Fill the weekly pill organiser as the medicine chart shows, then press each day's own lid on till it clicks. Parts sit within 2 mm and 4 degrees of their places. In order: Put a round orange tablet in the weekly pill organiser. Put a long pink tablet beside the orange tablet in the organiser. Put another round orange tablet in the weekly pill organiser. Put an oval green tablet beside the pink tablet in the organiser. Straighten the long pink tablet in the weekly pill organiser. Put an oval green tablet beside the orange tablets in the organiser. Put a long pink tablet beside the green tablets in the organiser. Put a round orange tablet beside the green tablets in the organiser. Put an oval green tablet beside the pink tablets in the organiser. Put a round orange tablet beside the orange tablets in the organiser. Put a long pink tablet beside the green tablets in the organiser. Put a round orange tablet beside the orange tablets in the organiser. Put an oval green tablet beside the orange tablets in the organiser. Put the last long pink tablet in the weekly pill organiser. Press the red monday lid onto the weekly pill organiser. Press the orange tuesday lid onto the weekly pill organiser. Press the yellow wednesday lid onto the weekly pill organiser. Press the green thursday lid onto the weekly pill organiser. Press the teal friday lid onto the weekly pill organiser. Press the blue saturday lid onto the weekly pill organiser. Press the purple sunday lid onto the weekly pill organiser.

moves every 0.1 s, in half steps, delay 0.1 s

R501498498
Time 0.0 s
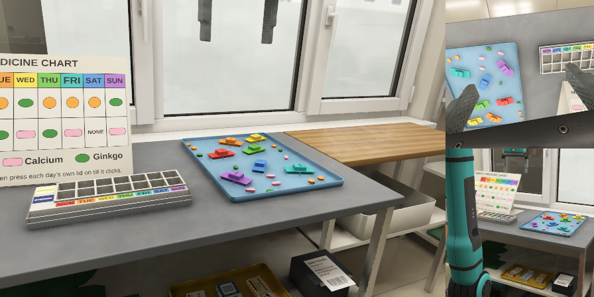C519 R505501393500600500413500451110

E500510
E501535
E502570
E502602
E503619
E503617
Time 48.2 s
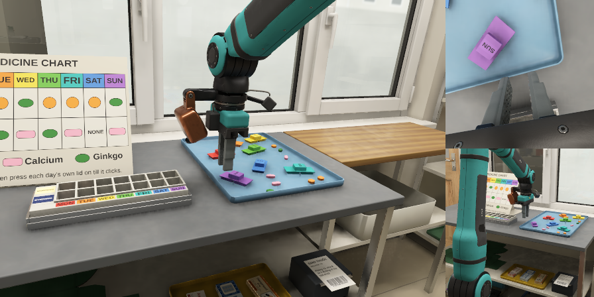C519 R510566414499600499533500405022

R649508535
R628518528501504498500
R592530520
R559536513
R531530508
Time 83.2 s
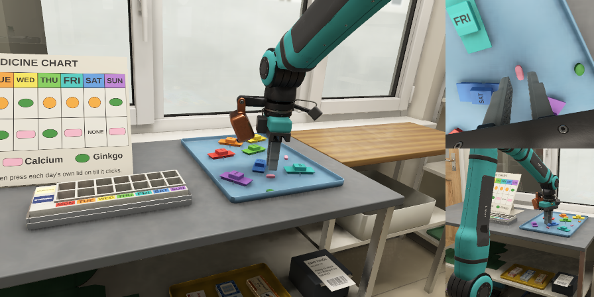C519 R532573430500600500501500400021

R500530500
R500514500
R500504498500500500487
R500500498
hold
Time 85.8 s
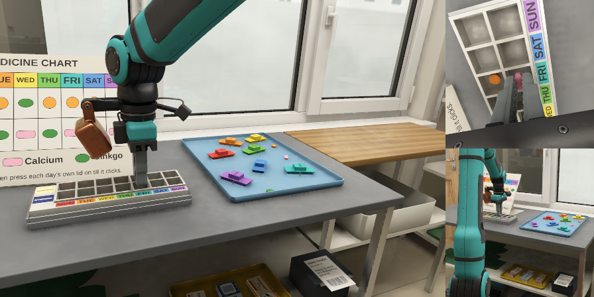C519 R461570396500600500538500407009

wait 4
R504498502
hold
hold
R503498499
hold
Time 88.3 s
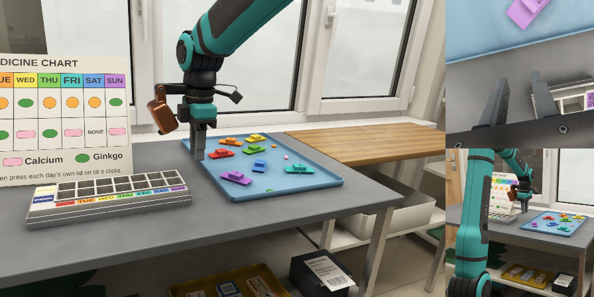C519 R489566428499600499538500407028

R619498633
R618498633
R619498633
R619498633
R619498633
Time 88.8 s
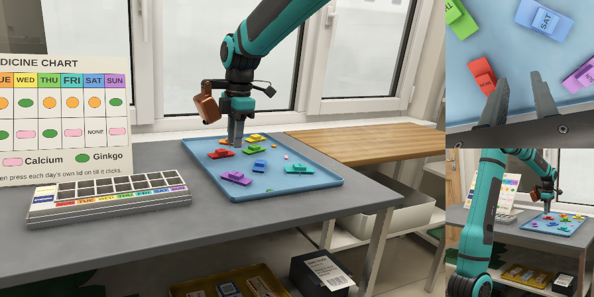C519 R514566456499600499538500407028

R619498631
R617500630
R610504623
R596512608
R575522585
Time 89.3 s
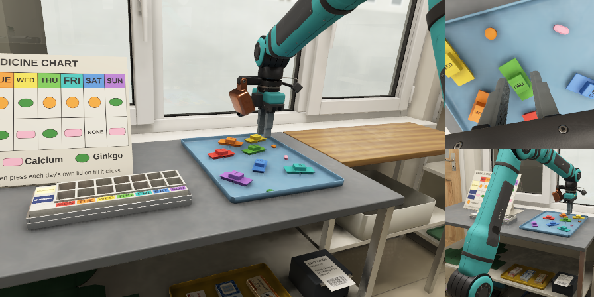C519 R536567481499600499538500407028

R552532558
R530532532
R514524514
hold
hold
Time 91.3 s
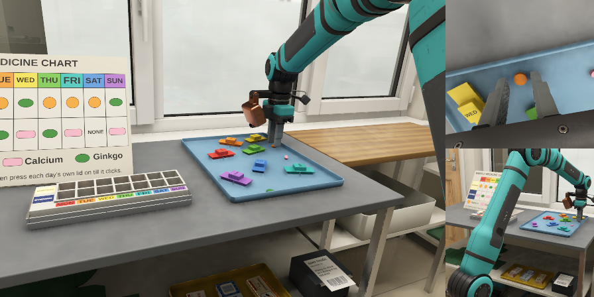C519 R542578488500600500538500407028

hold
hold
hold
R500494500
R499474497
R496450494
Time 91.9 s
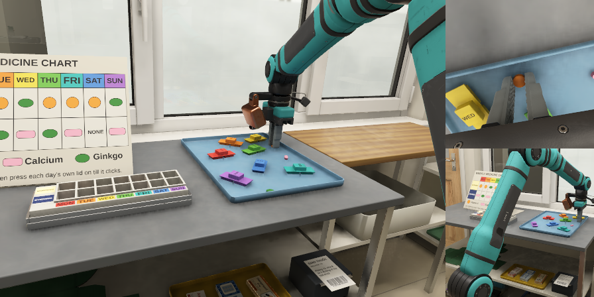C519 R542578488500600500538500407015

R475426472
R449416445
R419432413
R398454391
R386478378
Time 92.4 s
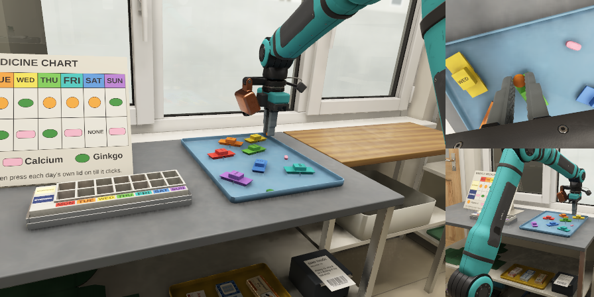C519 R534566480500600500538500407015

R381490374
R380494371
R380496371
R380498371
R378498370
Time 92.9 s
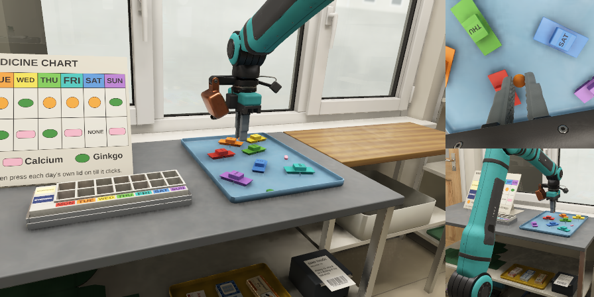C519 R509565454500600500538500407015

R379496368
R378496370
R380496371
R382498372
R383500374
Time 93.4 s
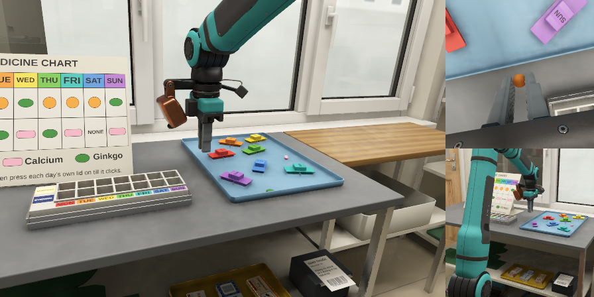C519 R486564429500600500538500407015

R388502378
R401508393
R418516410
R443526440
R467532465
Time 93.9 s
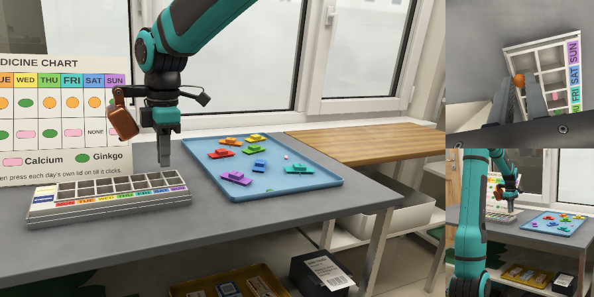C519 R467567409500600500538500407015

R485526483
hold
hold
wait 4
R504498502
hold
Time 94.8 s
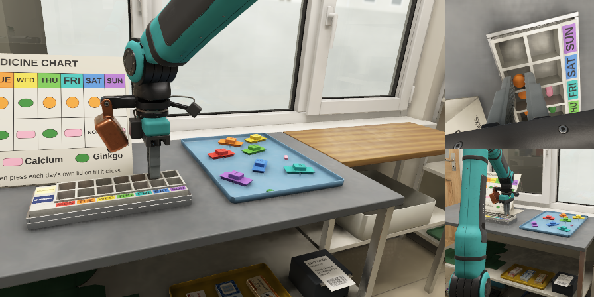C519 R465570407500600500538500407015

hold
hold
hold
R503496499500500500510
R503496499500500500506
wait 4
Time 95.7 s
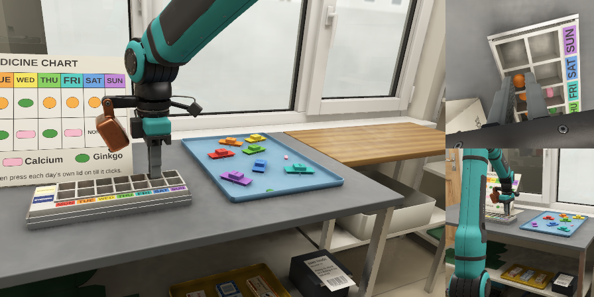C519 R466570407500600500538500407020

hold
hold
R511492500500500500509
R528478501500504500500
R564470502500520500500
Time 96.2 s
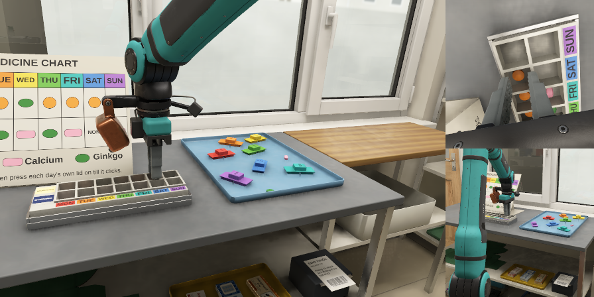C519 R467570407500600500538500407030

R607472502500550500500
R638480503500580500500
R651490506500604500500
R650494505500618500500
R646498505500624500500
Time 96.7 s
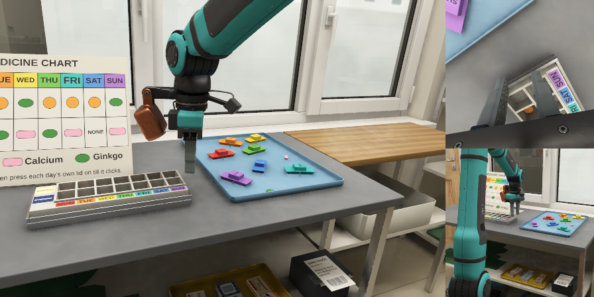C519 R490566408499600499489499401030

R643498504502624500500
R647500504501624498500
R644504504501616497500
R640510505499604498500
R617522503500580500500
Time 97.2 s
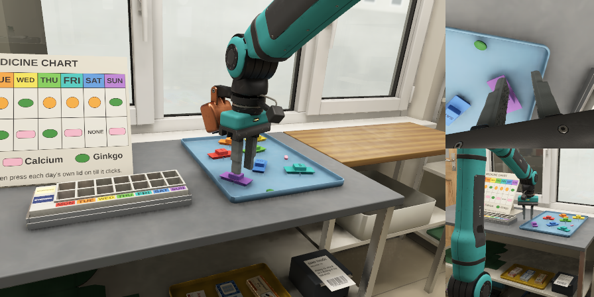C519 R518567410499600500421499439030

R586534503501554498500
R551536501501530498500
hold
R510512498
hold
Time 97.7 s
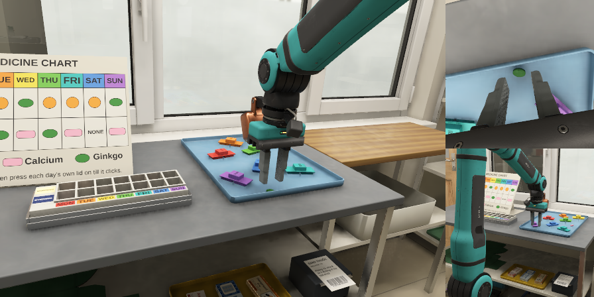C519 R529572410499600500408499460030

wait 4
R498498499
hold
hold
R497508501500494500500
R497518501500490500500
R497526503500490500500
R497528501
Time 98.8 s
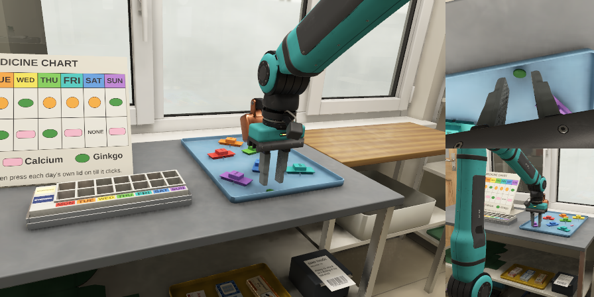C519 R529574410500600500410500457030

R498524499
R499518497
R501512498
R501504498500500500483
hold
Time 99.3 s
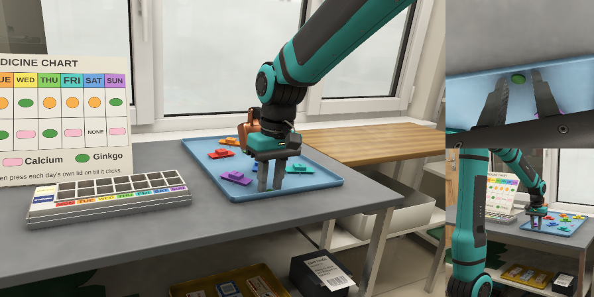C519 R528578411500600500410500456030

hold
hold
R501494498
R501476498500498500500
R495452497500496500500
R467428499500490500500
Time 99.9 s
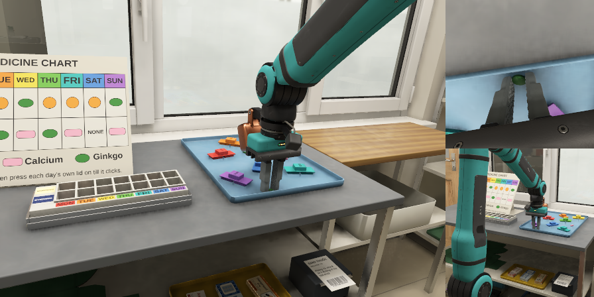C519 R528578411500600500410500455016

R431418499500484500500
R387432500500478500500
R359456500500472500500
R339478498500470500500
R332492499500468500500
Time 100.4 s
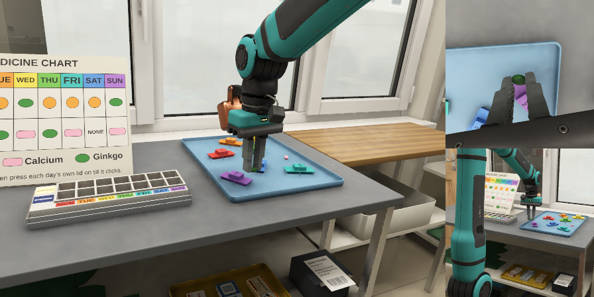C519 R512565411500600500417500444016

R333496498500470503500
R340502498500474503500
R361510498500482503500
R382518499499488501500
R421528499
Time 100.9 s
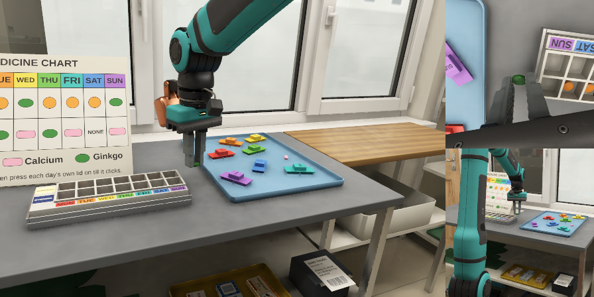C519 R481565411501600500428501431016

R453530499
R480526500
hold
R499504499501500501500
hold
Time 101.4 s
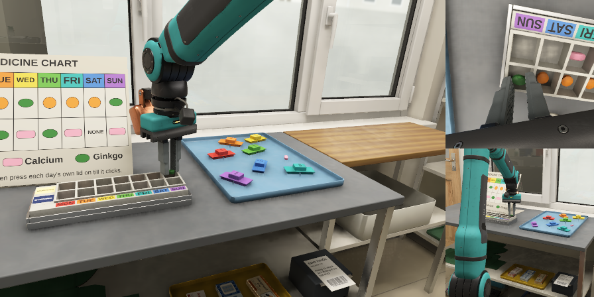C519 R473570411500600500429500429016

hold
hold
R501498499500500500510
R501498499500500500506
R500496500500494500481
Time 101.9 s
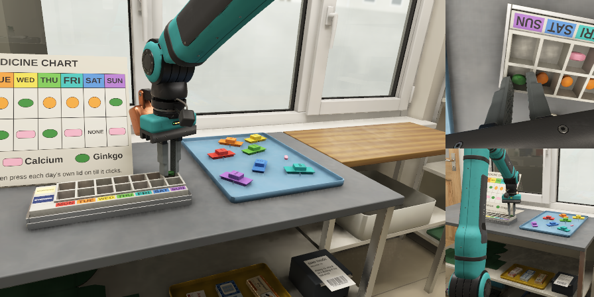C519 R473570411500600500429500429024

R496490499500468500500
R490484496500436500500
R483484491500408500500
R479488489500392500500
R476494486500386500500
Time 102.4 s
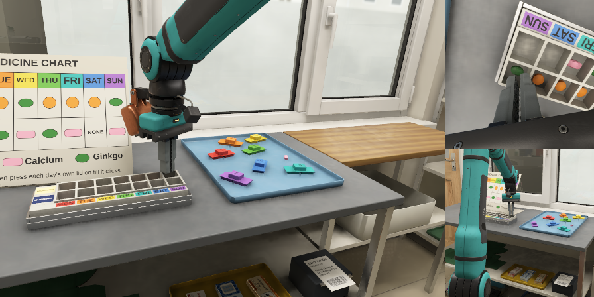C519 R471569410500600500456500410004

R474498489500384500500
R475502489500390500500
R477506490500400500495
R485506493500430500500
hold
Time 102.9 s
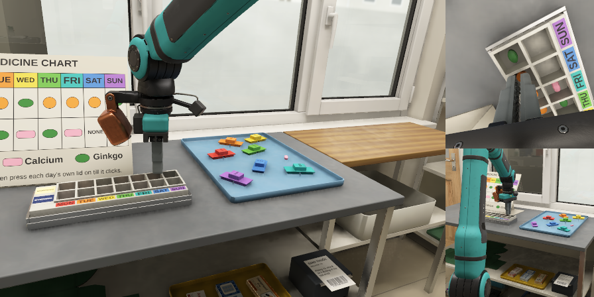C519 R466569408500600500527500404000

R499500497
R501500498
R501510498
R503520499
R503524499
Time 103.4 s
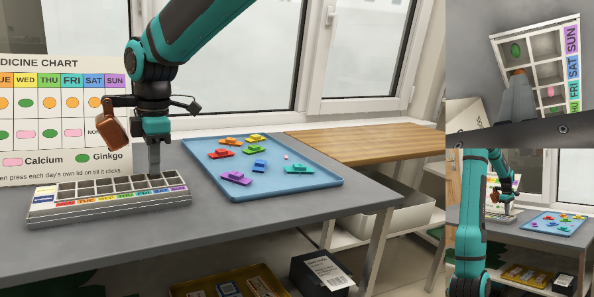C519 R466570408500600500538500407000

R503520499
hold
hold
R501500498
R500500496
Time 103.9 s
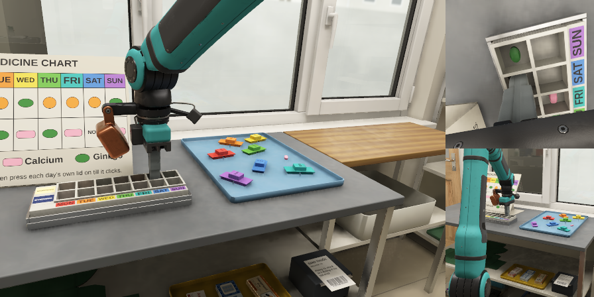C519 R466574408500600500538500407000

hold
R502498496
R501494498
R503486499
R503472499
R504460500
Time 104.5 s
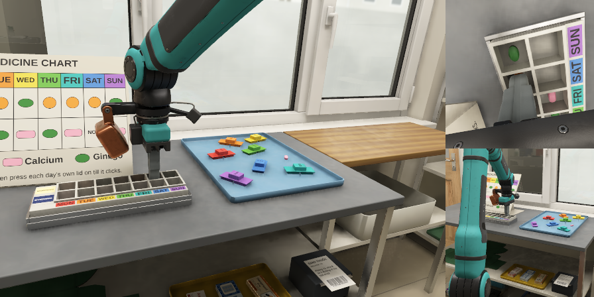C519 R465572407500600500538500407000

R519462506
R534474512
R544488518
R546496519
R534498512
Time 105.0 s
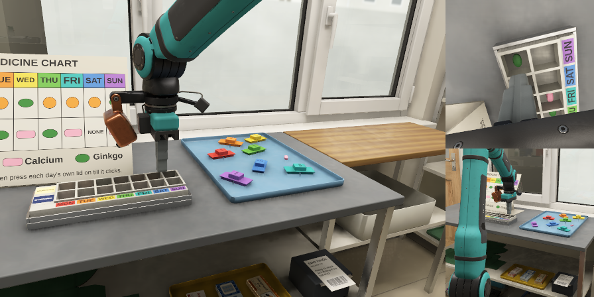C519 R471568410500600500538500407000

R521498506
hold
hold
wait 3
R521492513500498500522
R545486532500494500500
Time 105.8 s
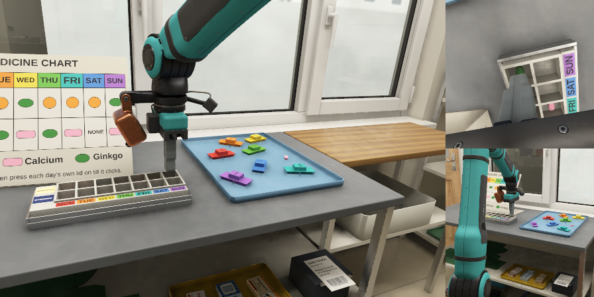C519 R473568411500600500538500407000

R583484560500482500500
R616486581500470500500
R638492598500454500500
R651496606500442500500
R653496611500432500500
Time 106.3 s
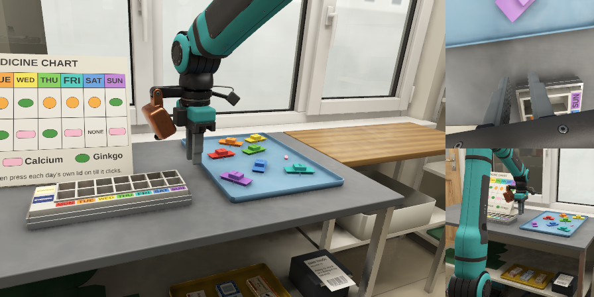C519 R491566423500600500553500415022

R656496611501426498500
R657498611501422498500
R658500611501422499500
R656500611502424499500
R653500609502430499500
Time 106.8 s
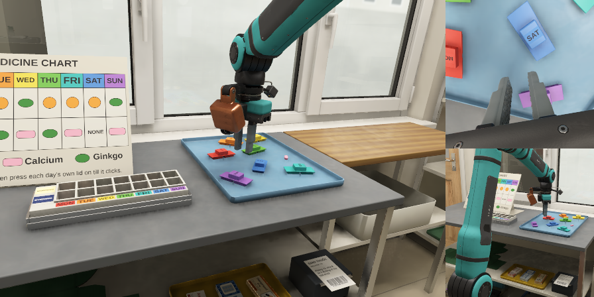C519 R521566445499600499587501450022

R640506600502442499500
R622516588501454497500
R590530563501470498500
R559536542501482498500
R532532520502490498500
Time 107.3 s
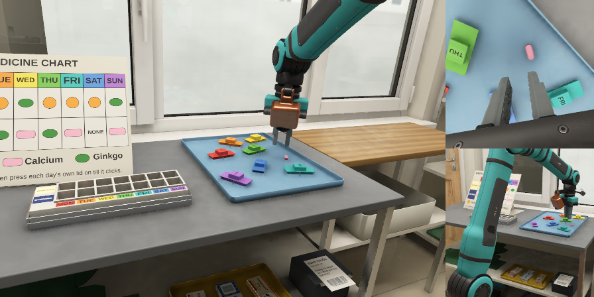C519 R544568462499600499598501481022

hold
hold
hold
hold
R498516498500502500500
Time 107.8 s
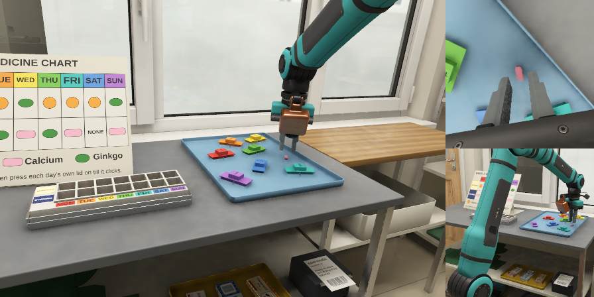C519 R548573464500600500599500486022

R498532498
R500538498
R500530498
R500514498
R500504498502500500485
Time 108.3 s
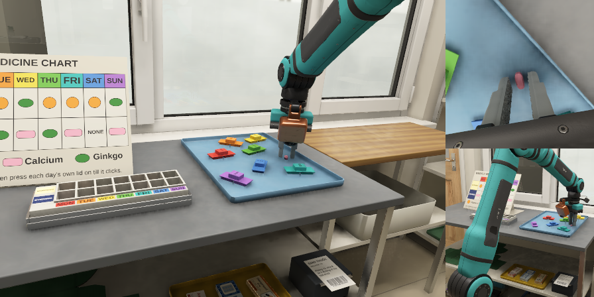C519 R548578464500600499599500485022

hold
hold
hold
R500492498500502500500
R498470498
R493444493500506500500
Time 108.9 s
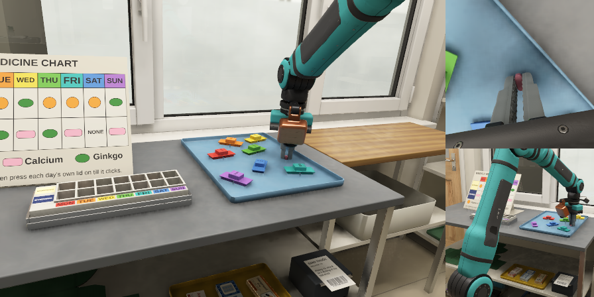C519 R548578464500600500599500485009

R465422469500518500500
R433416440500530500500
R398436409500544500500
R376458389500554500500
R365482379500562500500
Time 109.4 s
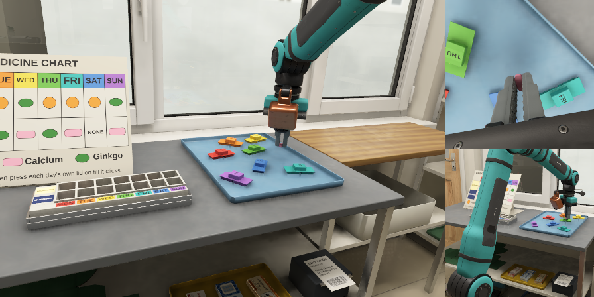C519 R538566456500600500595500469009

R359494373500568500500
R357498371500570500500
R356498371499572503500
R357498372500570503500
R357498373500566503500
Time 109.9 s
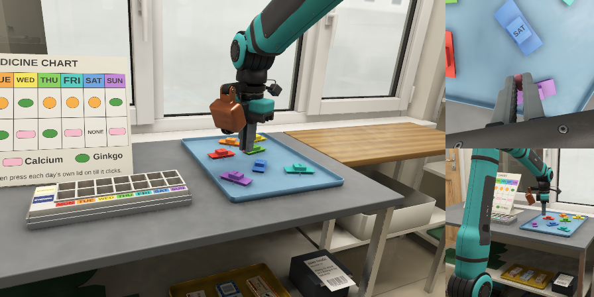C519 R513565434501600500575500434009

R358500374499560501500
R363502379499552502500
R378508390499538502500
R397516406499526502500
R426526433
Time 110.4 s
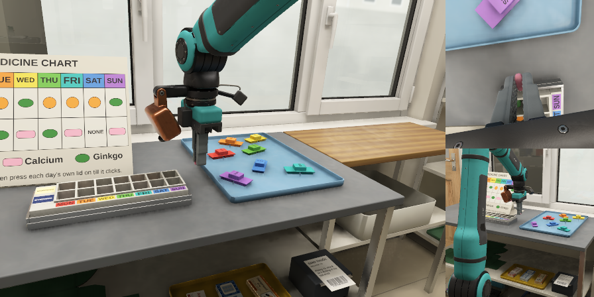C519 R487565411501600500544500410009

R455532458
R479528478
R493518491
hold
hold
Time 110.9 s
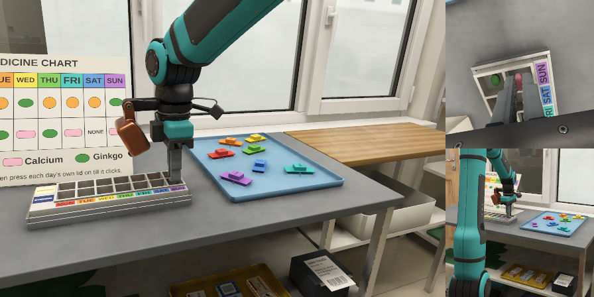C519 R477570402500600500538500408009

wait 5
R502498501
hold
hold
R503496499500500500506
hold
hold
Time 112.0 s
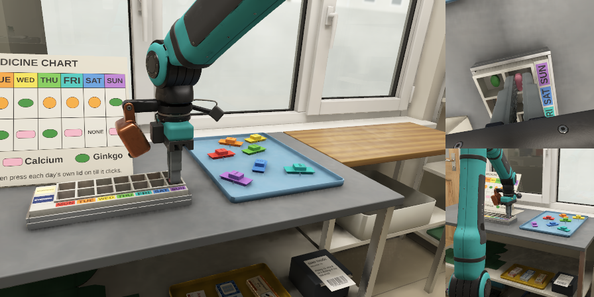C519 R477570402500600500538500408009

hold
R510494502500500500529
R525486508
R540482514
R549484518
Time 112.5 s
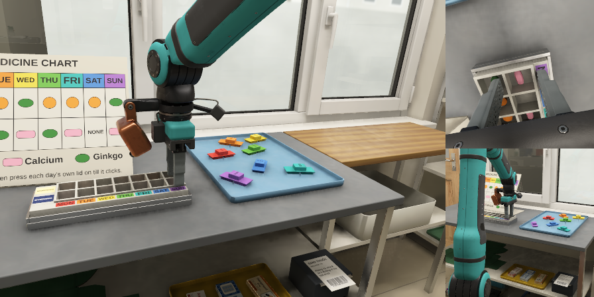C519 R479569403500600500538500408044

R543490516
hold
hold
hold
hold
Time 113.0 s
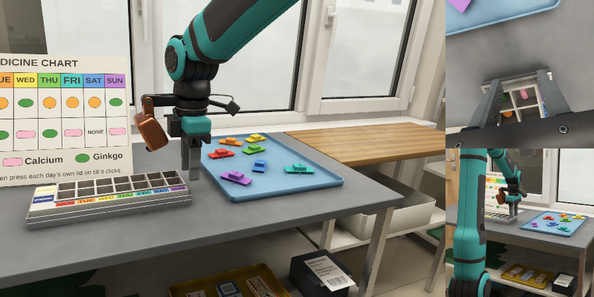C519 R485568405500600500538500408044

R480498492500496500463
R460498486500494500500
R449504481500492500500
R455508483502492501486
R472508490
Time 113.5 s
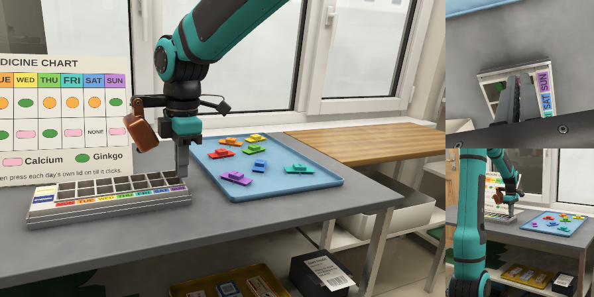C519 R479569403500600500541500409000

R485506493
R495514497
R501522498
R501526498
R503520499
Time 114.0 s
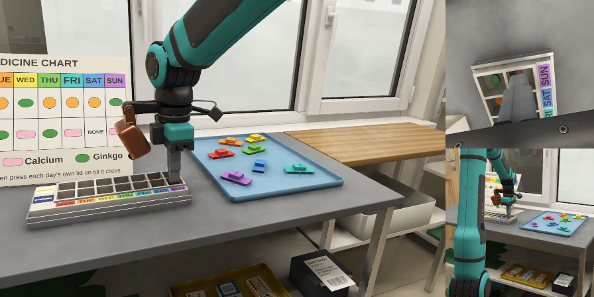C519 R477572403500600500543500410000

R501510498
R503504499500502500500
R504500497500510500500
R504500497500520500500
R503500497500520500500
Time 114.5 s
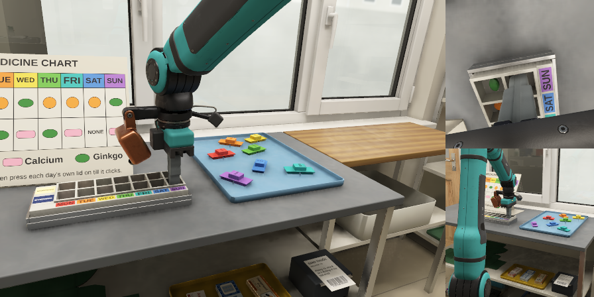C519 R477574403500600500541500409000

R503498497
R503494497
R503486499
R503472499
R504462499
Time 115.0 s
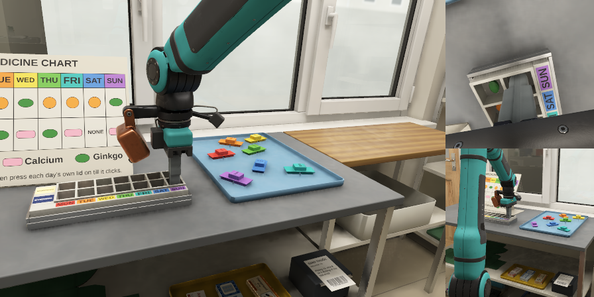C519 R477572402500600500533500406000

R519464507500496500500
R534474512500494500500
R544486518500492500500
R545494517500492500500
R534498513
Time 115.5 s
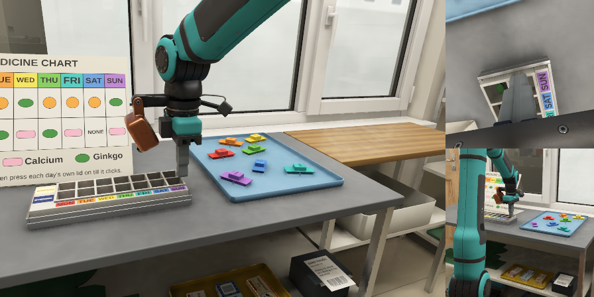C519 R483568405500600500537500407000

hold
hold
hold
hold
R508492518500502500540
R515486543500508500540
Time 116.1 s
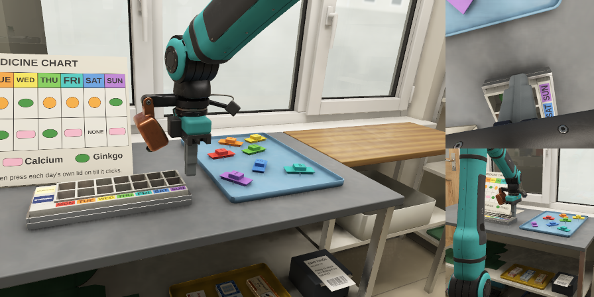C519 R485568406500600500538500407003

R524484583499532502540
R535486613499560502500
R539492629500586500500
R539496631500604500500
R538498627500612500500
